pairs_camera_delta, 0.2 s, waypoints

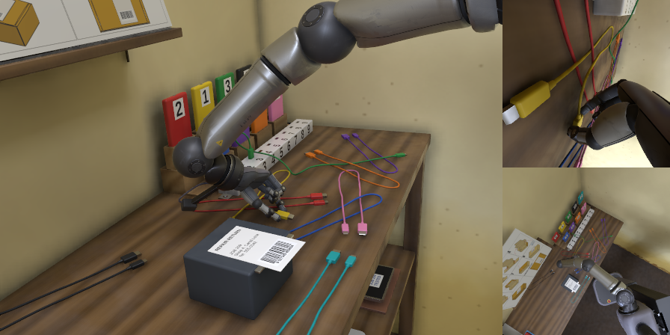R 51 84 868, 67 74 1, 40 -37 84, 11, tips 12 23 104, 12 56 105, 5 37 63, -8 34 56. Base. Camera 419, -8 -92 -38

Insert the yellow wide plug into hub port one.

position x=+1 y=+1 z=+1 grip=-5 thumb thumb_x=+1 thumb_y=+4 thumb_z=+0 index index_x=+0 index_y=-3 index_z=+0 middle middle_x=+0 middle_y=+0 middle_z=+0 ring ring_x=+0 ring_y=+0 ring_z=+0 | base forward=+0 left=+0 turn_left=+0.0
